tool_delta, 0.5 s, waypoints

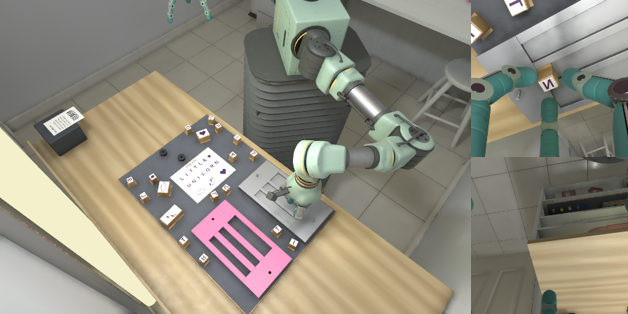R -180 646 1112, 0 100 0, 13 0 -99, 142, tips 0 -82 147, 71 41 147, -71 41 147. L 167 799 389, 0 100 2, -76 -1 65, 29, tips 0 22 147, 20 -11 147, -19 -11 147. Base. Camera 882, -1 82 57, 100 1 0

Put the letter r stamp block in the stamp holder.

R499500500500500500500 L630555483500501410501t500500500i500500500m500500500
